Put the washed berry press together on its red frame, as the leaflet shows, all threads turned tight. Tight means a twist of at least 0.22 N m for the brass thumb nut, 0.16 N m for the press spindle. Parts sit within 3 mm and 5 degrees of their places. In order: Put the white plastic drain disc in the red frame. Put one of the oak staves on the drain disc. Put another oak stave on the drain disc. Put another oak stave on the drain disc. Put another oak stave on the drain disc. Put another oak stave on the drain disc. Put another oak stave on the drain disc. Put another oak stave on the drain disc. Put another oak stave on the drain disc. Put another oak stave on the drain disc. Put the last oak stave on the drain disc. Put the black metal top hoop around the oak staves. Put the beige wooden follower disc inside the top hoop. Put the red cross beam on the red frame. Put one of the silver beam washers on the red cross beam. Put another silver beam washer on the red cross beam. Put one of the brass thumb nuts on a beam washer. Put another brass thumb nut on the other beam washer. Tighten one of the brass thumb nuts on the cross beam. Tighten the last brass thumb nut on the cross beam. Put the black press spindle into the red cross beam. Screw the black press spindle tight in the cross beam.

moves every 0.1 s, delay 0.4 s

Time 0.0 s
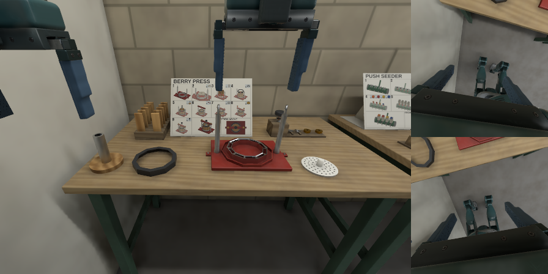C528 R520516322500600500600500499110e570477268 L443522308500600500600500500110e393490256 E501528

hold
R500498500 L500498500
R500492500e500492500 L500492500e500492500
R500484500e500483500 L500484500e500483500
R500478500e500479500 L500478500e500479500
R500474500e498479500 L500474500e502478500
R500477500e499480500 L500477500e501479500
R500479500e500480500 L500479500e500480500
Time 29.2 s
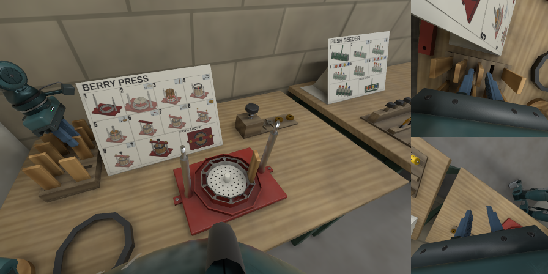C543 R631554326499600500462500408033e629520254 L399595345519598507535500406027e372533268 E505543

hold
hold
hold
hold
hold
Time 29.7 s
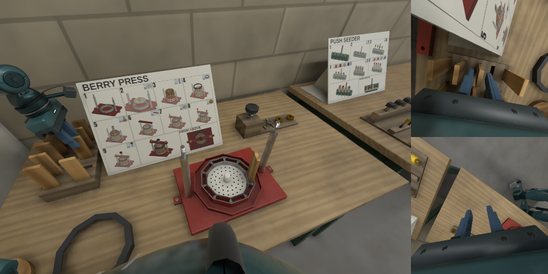C543 R631554326499600500462500408033e629520254 L399596345519598507535500406025e372534268 E505543

L500494500
L500483500
L501468499
L502454499
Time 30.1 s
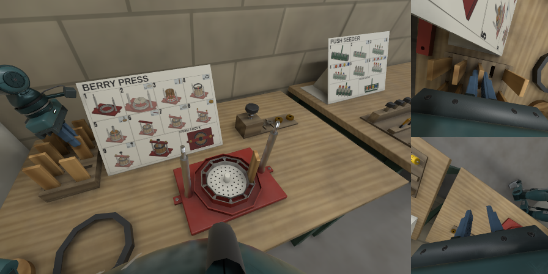C543 R631554326499600500462500408033e629520254 L399596345519598507535500406009e372534268 E505543

L503445499500501500500
L505441500499502500500
L507440500499502500500e507481509
L511441499500503500500e509478512
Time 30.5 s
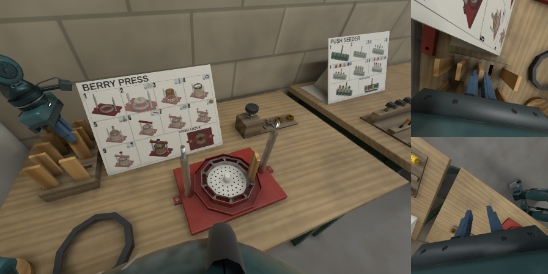C543 R631554326500600500462500408033e629520254 L399588345519598507535500406009e371533268 E505543

L522451498500506500500e510480512
L541470498500511499500e512483515
L555486498500515499500
L560496497500517499500
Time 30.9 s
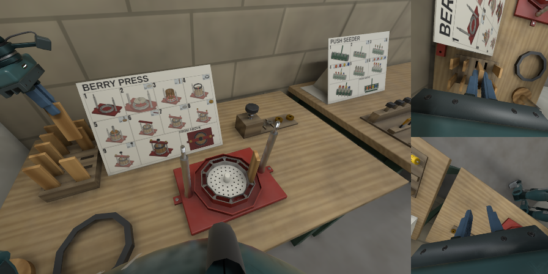C543 R631554326500600500462500408033e629520254 L401563345520598507533500406009e373526270 E505543

L561502496500517499500
L561505496500516499500e519491522
L561506496500516498500e522490523
L560506497500517498500e525492525
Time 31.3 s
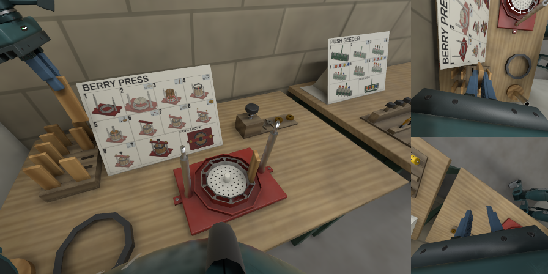C543 R631554326500600500462500408033e629520254 L418548344521598504518500402009e379519277 E505543

L560507497500517499500e529495527
L561507497500516499500e533495527
L560507497500516498500e537495526
L560506496500516498500e540496525
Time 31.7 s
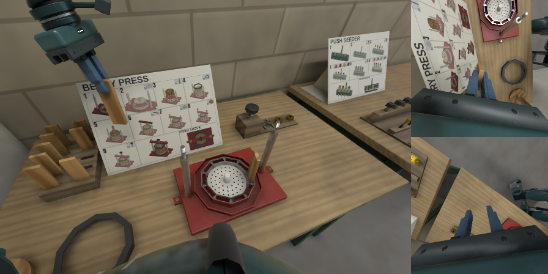C543 R631554326500600500462500408033e629520254 L445549343523597498492500400009e387515287 E505543

L560507496500516499500e544498524
L560507497500517499500e548500522
L560507497499517498500e551502519
L560506497499516498500e554503515
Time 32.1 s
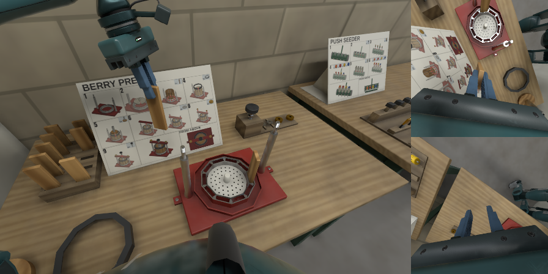C543 R631554326500600500462500408033e629520254 L472552341523597492467500406009e402512299 E505543

L559507496500516499500e558505512
L559508496500516499500e560507507
L553517497500514499500e554512503
L539534499500510499500e539520503
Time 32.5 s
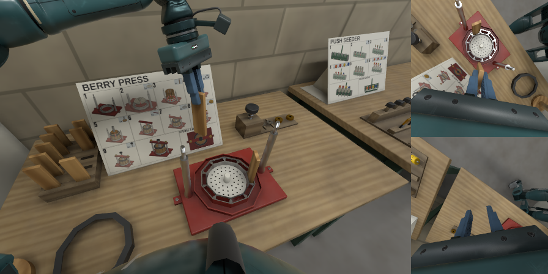C543 R631554326500600500462500408033e629520254 L499556340521596485444499417009e424512309 E505543

L523547500500506499500e521525504
L508551501e505525505
L501545501e499522505
L499532501e498514503
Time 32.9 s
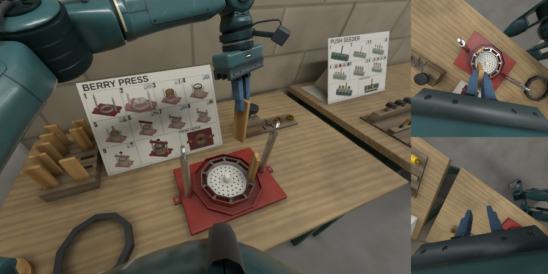C543 R631554326500600500462500408033e629520254 L525560338518596479425499433009e450516313 E505543

L499518501e499509502
L499507501
hold
L500500500
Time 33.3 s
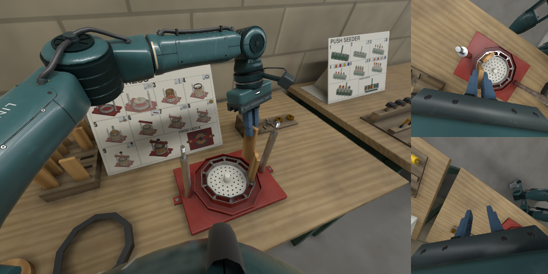C543 R631554326500600500462500408033e629520254 L531581338518596477422500438009e455526315 E505543

hold
L499501499
L498503498
L498504498
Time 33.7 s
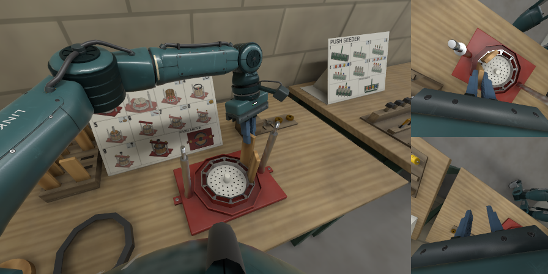C543 R631554326500600500462500407033e629520254 L531586338518596478422500437009e455529315 E505543

L498504498
L498504499
L499505500
L499504501
L499502502501500501500
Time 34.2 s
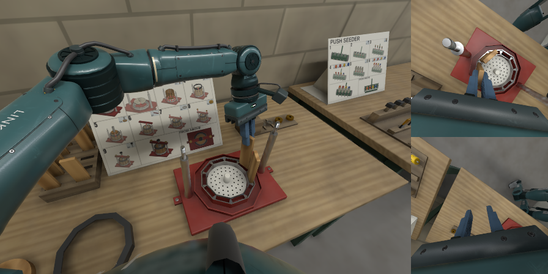C543 R631554326499600500462500408033e629520254 L530588337518596478422500437009e454530315 E505543

L499501501
L501502499502500501500
L501504499503500502500
L502504498503500502500
